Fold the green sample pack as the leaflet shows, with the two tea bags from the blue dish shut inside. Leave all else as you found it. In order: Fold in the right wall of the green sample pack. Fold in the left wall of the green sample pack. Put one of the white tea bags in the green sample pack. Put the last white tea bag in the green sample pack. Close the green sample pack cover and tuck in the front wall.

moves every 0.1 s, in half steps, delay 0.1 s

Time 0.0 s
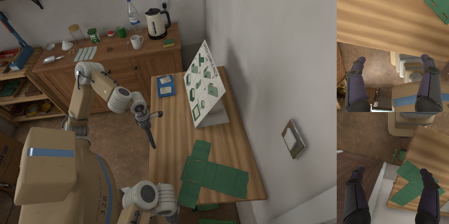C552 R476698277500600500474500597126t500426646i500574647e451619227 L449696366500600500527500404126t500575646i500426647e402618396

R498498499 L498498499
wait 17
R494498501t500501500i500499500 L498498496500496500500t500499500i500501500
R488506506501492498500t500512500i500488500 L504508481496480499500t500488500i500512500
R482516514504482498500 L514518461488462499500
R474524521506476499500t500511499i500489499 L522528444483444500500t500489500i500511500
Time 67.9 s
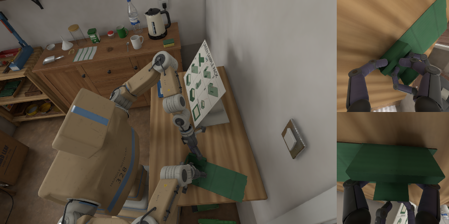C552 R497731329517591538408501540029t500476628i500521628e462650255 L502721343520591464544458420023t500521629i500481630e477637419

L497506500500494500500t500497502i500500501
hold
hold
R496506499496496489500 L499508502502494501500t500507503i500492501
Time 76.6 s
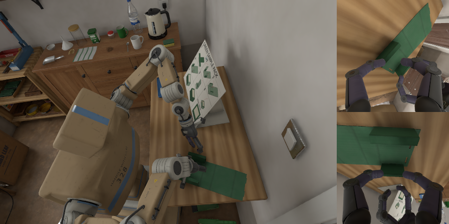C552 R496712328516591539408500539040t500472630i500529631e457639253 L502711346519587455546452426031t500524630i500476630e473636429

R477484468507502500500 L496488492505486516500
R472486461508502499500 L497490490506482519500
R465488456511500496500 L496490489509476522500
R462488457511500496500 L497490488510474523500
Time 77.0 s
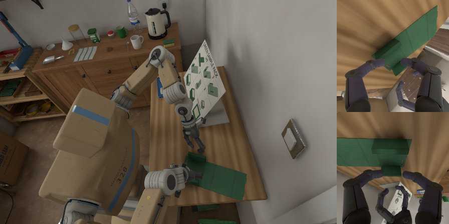C552 R491709320517588543408499540040t500472630i500528631e454640241 L502709345512591460561462430032t500524630i500476630e473634423

R462488457511500496500 L497488488509474524500
R467490460511498496500 L496492489508476523500
R468494463511498496500 L497494490509476522500
R468496466512498494500e460518443 L497494490507476520500
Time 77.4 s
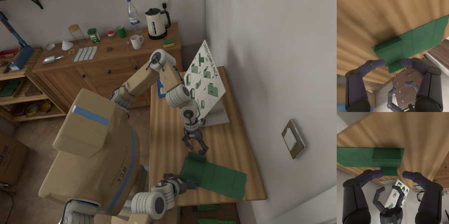C552 R484706311521584551408499539040t500472630i500528631e447643226 L501707342502595468578478441032t500524630i500476630e475632415

R468498466511498496500 L497494490507476520500
R468496466511500496500 L496496492508476519500
R471496468509500494500 L498496493508478519500
R482496481 L498496496504486511500
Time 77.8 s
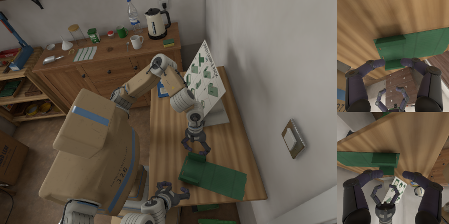C552 R477706304524578558408500539040t500472630i500528631e438647213 L501707340493596473590494456032t500524630i500476630e476633407

hold
R498498503 L498498503500500500500
hold
hold
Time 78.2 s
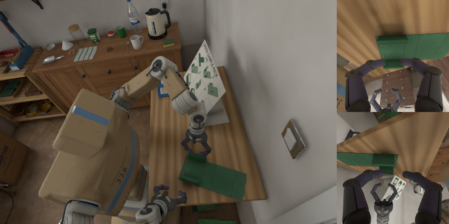C552 R475706301525576559408500539040t500472630i500528631e434649210 L501706340489596475592500462032t500524630i500476630e476633404

hold
hold
L499498504
R499498504
L498496503
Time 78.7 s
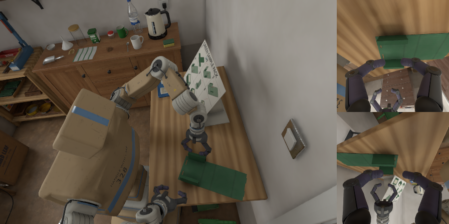C552 R475706301525577559408500539040t500472630i500528631e434649210 L501706340489596475592500461032t500524630i500476630e476633404

hold
hold
hold
R499492502 L498494503
R499482502e510512497 L498482503e502492497
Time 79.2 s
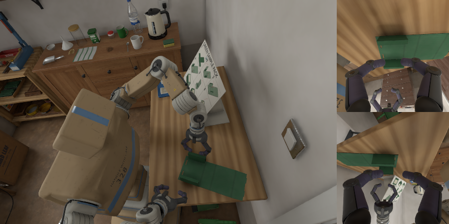C552 R475706301525577559408500539040t500472630i500528631e435649210 L501706340489596475592500461032t500524630i500476630e476633405

R498466503501500498500e514510498 L499468502e505482496
R499454502e513498500 L499456502e505472494
R497444500e512486504 L496446502e502466491
R496448502e511482506 L496446502e502466491
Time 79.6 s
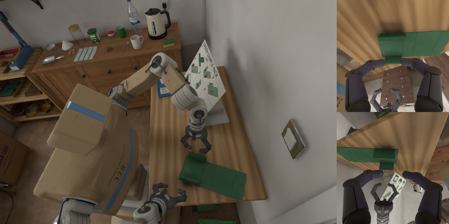C552 R475698301525576560408500539040t500472630i500528631e436649210 L501698340489596475592500461032t500524630i500476630e476629404

R498454503e509478504 L497452500e502466491
R498458503e509478504 L497458500e502466494
R499454502e508476506 L498456503e502464494
R499454502e508476506 L498456503e502466494
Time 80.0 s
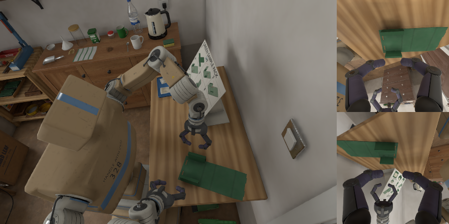C552 R475688301525576560408500538040t500472630i500528631e438644210 L501688340489596475592500461032t500524630i500476630e476621404

R498454503e510478507 L498456503e503468492
R498460503e510482507 L499460502e505470494
R499472502e510490507 L497472500e508478496
R499486502e510504507 Le508496496
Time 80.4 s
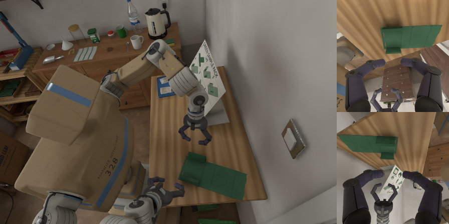C552 R475679301525576560408500539040t500472630i500528631e439639211 L501680340489596475592500461032t500524630i500476630e477613403

Re506510502
L498498503
hold
hold
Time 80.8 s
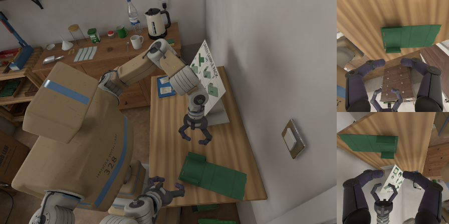C552 R475679301525576560408500539040t500472630i500528631e440640212 L501679340489596475592500461032t500524630i500476630e478613403

B500500501
B495500510
B487501526
B478501543
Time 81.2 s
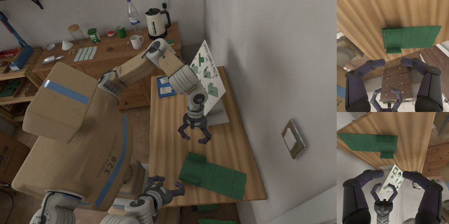C552 R475679303524576560407500537040t500472630i500528631e441640212 L500680342490596475593500463032t500524630i500476630e476613404

B474501550
B476501547
B483501535
B492501517
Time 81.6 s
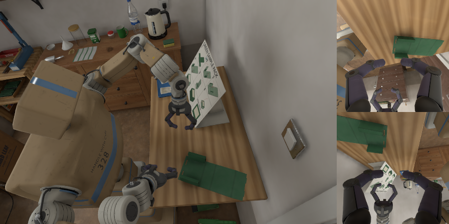C552 R468679316516576563403501524040t500472630i500528631e447640221 L487679359494596473597500476032t500524630i500476630e457612416

hold
hold
hold
hold
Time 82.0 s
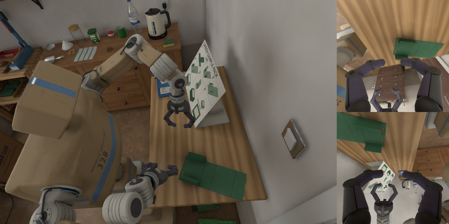C552 R468679318514576563402500522040t500472630i500528631e449640223 L487679360494596473598500478032t500524630i500476630e453613418

hold
hold
hold
Rt500493504i500512510 L496508509500508500500
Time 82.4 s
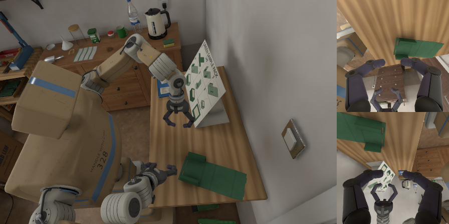C552 R468679318515576563402500522040t500472630i500528631e449640223 L486679360494596473598500478032t500524630i500476630e453613418

Rt500486513i500519515 L493518520498516499500e497496510
Rt500470515i500525513 L494522525497520500500e494494515
Ri500520507 L494522525497522500500e496498512
Rt500483504i500513503 L492530534497528500500e500506517
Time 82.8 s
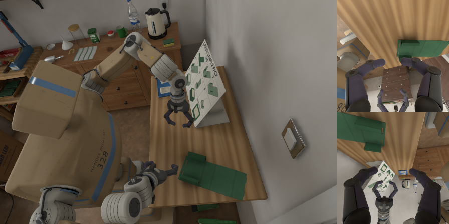C552 R468679318515576563402500522083t500451645i500550645e449640223 L486683364491596473594500467032t500524630i500476630e452612420

Ri500507501 L489538544497534500500
L488542553497538500500
L486540555497536500500
L485538556497534500500
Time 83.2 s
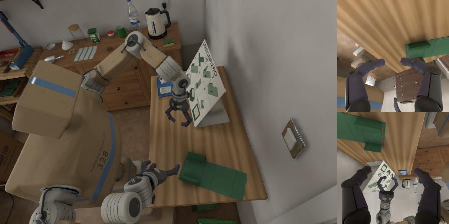C552 R468679318515576563402500522103t500440646i500559647e449640223 L484692373483595474583499444032t500524630i500476630e452614425

L484538561498534499500
L484534561498532499500
L482532564498530499500
L484528565500528500500
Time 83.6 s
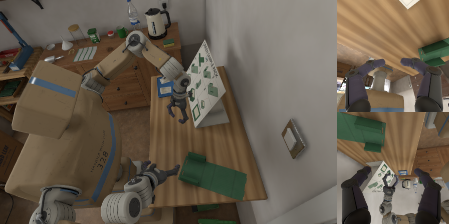C552 R468679318515576563402500522103t500440646i500559647e449640223 L481700386478595477567498426032t500524630i500476630e451617432

L482528567500528500500
L481524568500526500500
L479522572501524498500
L477520580501524498500e489516534
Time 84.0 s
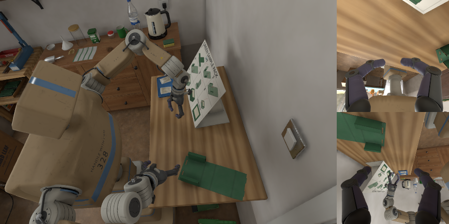C552 R468679318515576563402500522103t500440646i500559647e449640223 L477706400474595482551497414032t500524630i500476630e449618438

L476518585501524498500e486518539
L478514576501518498500
L481510566502514497500
L482508557504512498500
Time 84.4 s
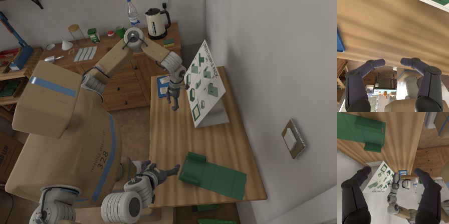C552 R468679318515576563402500522103t500440646i500559647e449640223 L473710417473595486537497407032t500524630i500476630e445620446

L482508557503512500500
L481508558501512498500
L480506560502512497500
L482506561502510497500
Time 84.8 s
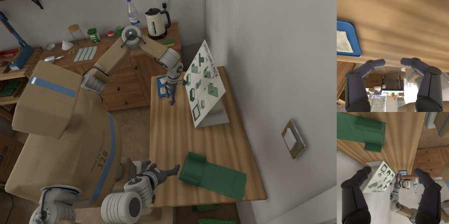C552 R468679318515576563402500522103t500440646i500559647e449640223 L470713430473596489529497404032t500524630i500476630e441620452

L482506561502510497500
L483506560504510498500
L482504557504510498500
L482504554501510498500
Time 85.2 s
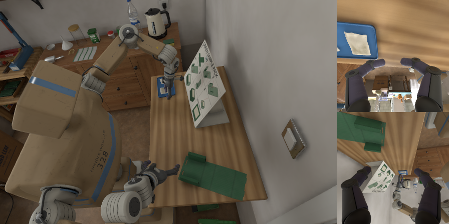C552 R468679318515576563402500522103t500440646i500559647e449640223 L466715444474596493521498402032t500524630i500476630e436621457

L482506557501510498500e484514521
L481506566504510498500e482520524
L478506569504512498500
L481504558502510497500
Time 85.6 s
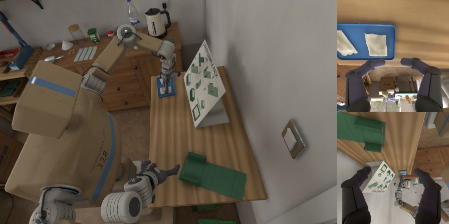C552 R468679318515576563402500522103t500440646i500559647e449640223 L463716457475597496514499401032t500524630i500476630e432623462

L487500538502506497500
L492498517
hold
hold
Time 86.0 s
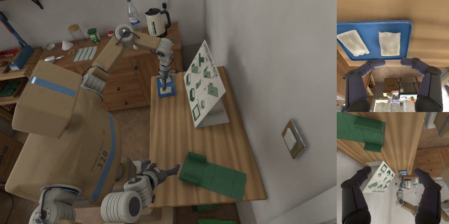C552 R468679318515576563402500522103t500440646i500559647e449640223 L460717465476597497510500400032t500524630i500476630e428624465

hold
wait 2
R495498496 L498496496
hold
L498496496
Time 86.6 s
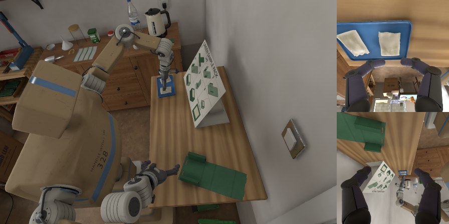C552 R468679318515576563402500522103t500440646i500559647e449640223 L461717464476597498510500400032t500524630i500476630e429624465

hold
hold
L503520502
L510542507500502500500
L511546508e526536492
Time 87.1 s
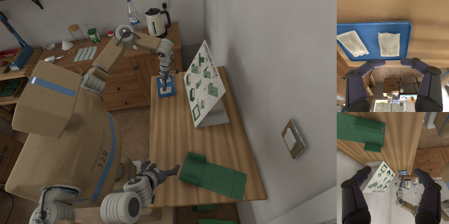C552 R467679318515576563402500522103t500440646i500559647e449640223 L461719464476597498510500400032t500524630i500476630e429625465

L506538505e518534496
L500528503e511528498
L498518499
L497508498
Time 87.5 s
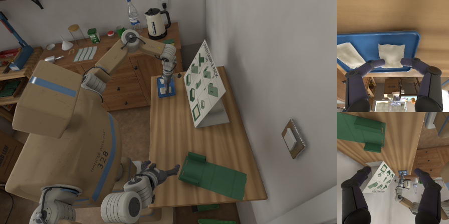C552 R468679318515576563402500522103t500440646i500559647e449640223 L463728466476597498509500400032t500524630i500476630e433632464

hold
hold
L498496499
Lt500494500i500505500
hold
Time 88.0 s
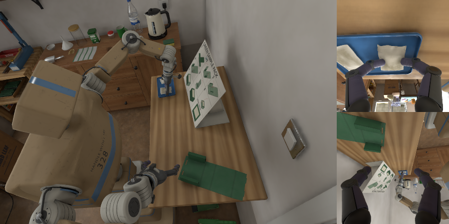C552 R468679318515576563402500522103t500440646i500559647e449640223 L463730466476597498509500400032t500524630i500476630e433633465

hold
Li500505500
Lt500498500i500505500
Lt500498500
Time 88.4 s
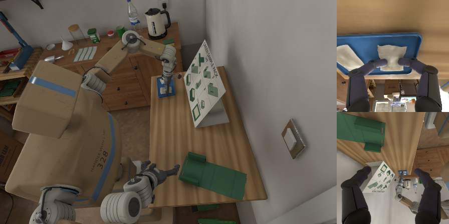C552 R468679318515576563402500522103t500440646i500559647e449640223 L463730466476597498509500400020t500519630i500482630e433633465

Lt500497500i500505500
Lt500496500i500505500
Li500505500
Lt500496500i500505500
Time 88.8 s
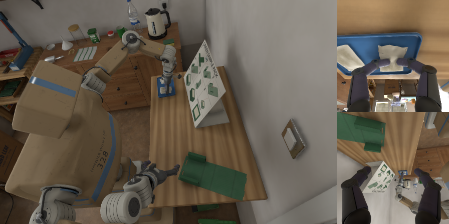C552 R468679318515576563402500522103t500440646i500559647e449640223 L463729466476597498509500400012t500515630i500487631e433633465

Lt500496499i500505500
Lt500496500i500505500
Lt500496500i500505500
Lt500496500i500505500
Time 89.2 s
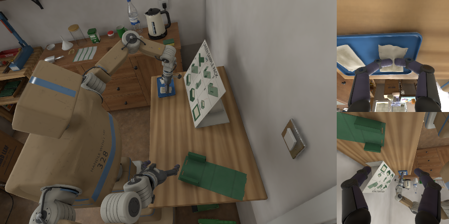C552 R468679318515576563402500522103t500440646i500559647e449640223 L463729466476597498509500400002t500511630i500492631e433633465

Lt500496500i500505500
Lt500495499i500506499
Lt500499498i500503498
Lt500496497i500507496
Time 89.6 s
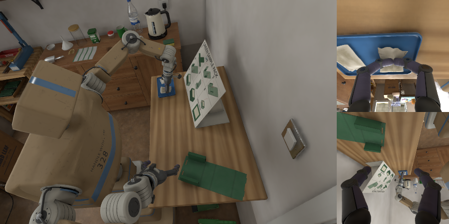C552 R468679318515576563402500522103t500440646i500559647e449640223 L463729466476597498509500400000t500509632i500494633e433633465

Lt500494496i500510494
Lt500493496i500510494
L497494498
L497480498
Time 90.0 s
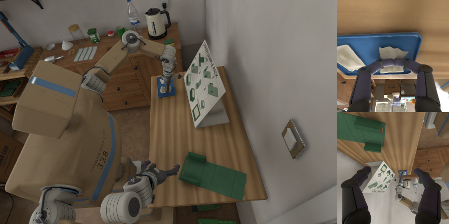C552 R468679318515576563402500522103t500440646i500559647e449640223 L463729466476597498509500400000t500508630i500496631e433633465

L498460499
L498432499
L497418498
L497440498
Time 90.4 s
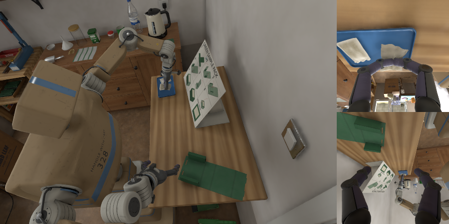C552 R468679318515576563402500522103t500440646i500559647e449640223 L463719466477597498509500400000t500508630i500496631e431629465

L497474498
hold
hold
hold
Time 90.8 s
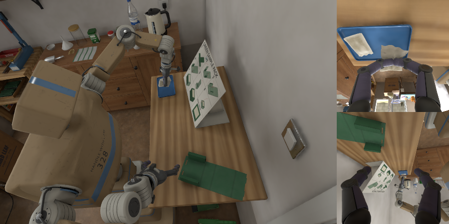C552 R468679318515576563402500522103t500440646i500559647e449640223 L463714466476597498509500400000t500508630i500496631e430625465

hold
hold
hold
hold
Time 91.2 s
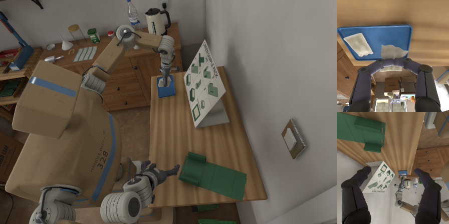C552 R468679318515576563402500522103t500440646i500559647e449640223 L463714466476597498509500400000t500508630i500496631e430625465

hold
hold
hold
hold
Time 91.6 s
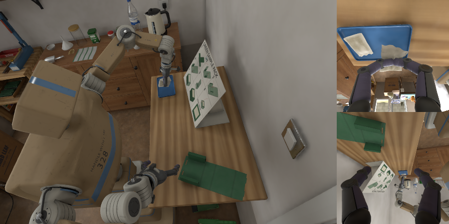C552 R468679318515576563402500522103t500440646i500559647e449640223 L463714466476597498509500400000t500508630i500496631e430625465

hold
hold
hold
hold
